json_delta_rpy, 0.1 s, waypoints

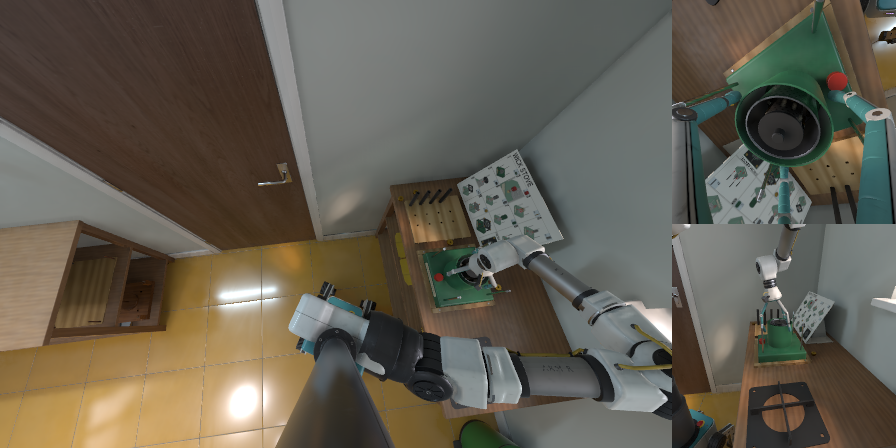R 411 -412 150, 12 -19 -97, 51 86 -11, 145, tips 0 -78 199, 69 40 200, -67 40 200. Base. Camera 32 11 1136, 34 15 -93, 39 -92 -1

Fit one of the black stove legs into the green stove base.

{"arm": {"position": {"x": 0.3, "y": 0.6, "z": 15.7}, "rotation": {"roll": -0.1, "pitch": 0.2, "yaw": -0.4}, "grip": 0.82, "thumb": {"thumb_x": 0.0, "thumb_y": -0.8, "thumb_z": 0.0}, "index": {"index_x": -1.2, "index_y": -1.7, "index_z": 0.0}, "middle": {"middle_x": -0.7, "middle_y": 0.6, "middle_z": -0.1}}, "base": {"forward": -0.1, "left": 0.3, "turn_left": 0.0}}
